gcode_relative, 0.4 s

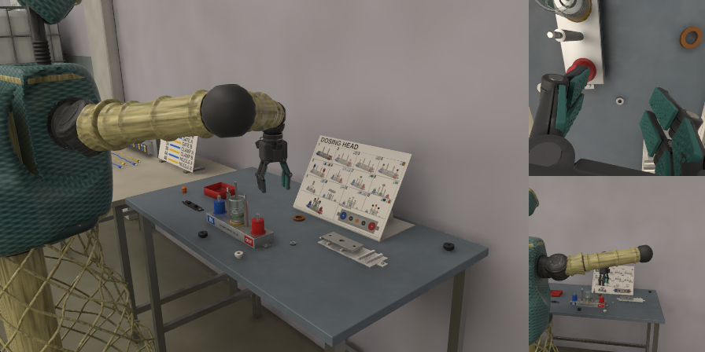R 569 -432 184, -1 1 -100, 93 -37 -1, 70. Base. Camera -378 -1515 668, 61 73 -30, 76 -65 -4

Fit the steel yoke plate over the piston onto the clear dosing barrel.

G91 G1 X37.6 Y-79.5 Z-42.3 A-0.1 B0.4 C6.9 S69.5
